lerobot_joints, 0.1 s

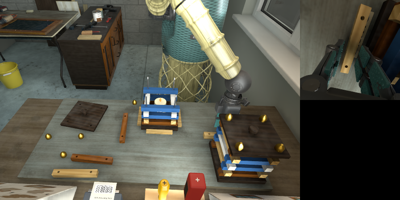R joints 123 1 40 98 -56 -43 -26, 718 101 897, 7 1 -100, 100 7 7, 33. Torso joints 642. Base. Camera 1260 -151 1514, -74 -8 -67, -11 99 0
{"j1.pos": 123.1, "j2.pos": 1.2, "j3.pos": 40.0, "j4.pos": 98.2, "j5.pos": -55.9, "j6.pos": -43.2, "j7.pos": -25.6, "grip.pos": 30, "t1.pos": 641.6, "forward.pos": 0.0, "left.pos": 0.0, "turn_left.pos": 0.0}

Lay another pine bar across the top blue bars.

{"j1.pos": 122.7, "j2.pos": 1.1, "j3.pos": 39.7, "j4.pos": 97.9, "j5.pos": -56.0, "j6.pos": -42.9, "j7.pos": -25.6, "grip.pos": 30, "t1.pos": 641.4, "forward.pos": 0.2, "left.pos": 0.0, "turn_left.pos": 0.0}
